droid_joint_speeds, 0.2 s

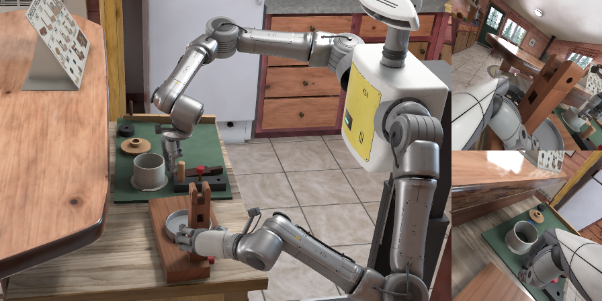R joints 88 38 -89 81 -102 93 -41, 644 -112 134, 0 20 -98, 22 -96 -19, 4, tips 16 36 134, 17 65 136, 7 47 76, -11 43 71. L joints 9 41 -13 119 66 -43 54, 598 191 136, 5 -90 -42, -100 -5 -1, 72, tips 11 -7 134, 25 -95 135, 6 -95 135, -12 -96 131. Torso joints 797. Base. Camera 812 1472 1163, -18 -84 -52, -98 18 5

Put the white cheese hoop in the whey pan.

[0.07, 0.29, -0.17, 0.11, -0.30, -0.17, -0.69, 0.96, 0.000, 0.000, 0.000, 0.000, 0.000, 0.000, -0.002, 0.000, 0.008, 0.000, 0.000, 0.000, 0.00, 0.00, 0.00, 0.00, 0.00, 0.00, 0.00, 0.31, 0.000, 0.000, 0.000, 0.000, 0.000, 0.000, 0.000, 0.000, 0.000, 0.000, 0.000, 0.000, 0.000, 0.000, 0.000, 0.00]
